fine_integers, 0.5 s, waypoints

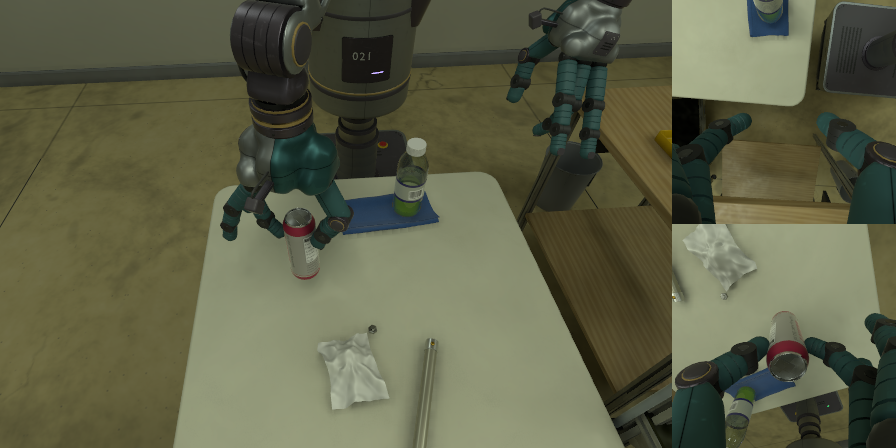R 857 -206 194, 2 2 -100, -41 -91 -3, 49, tips 0 -36 231, 37 125 232, 0 42 234, -37 125 232. L 580 307 240, 1 -26 -97, -100 -8 2, 97, tips 0 64 232, 37 -164 207, 0 -61 234, -37 -164 207. Camera 1347 -172 771, -66 4 -75, 7 100 -1
85682,-20623,19431,-30476,6486,-197,4884,0,-3558,23114,3685,12452,23208,0,4156,23388,-3685,12531,23174,58000,30656,24015,21652,-19875,2703,9692,0,6397,23217,3685,-16428,20651,0,-6125,23449,-3685,-16378,20710

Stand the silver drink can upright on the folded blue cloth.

68936,-9924,18037,-26819,9467,7816,3426,0,-1659,22420,3685,12494,23171,0,1015,22368,-3685,12491,23191,57996,30672,24015,21667,-19881,2698,9737,0,6365,23217,3685,-16457,20625,0,-6167,23453,-3685,-16417,20700
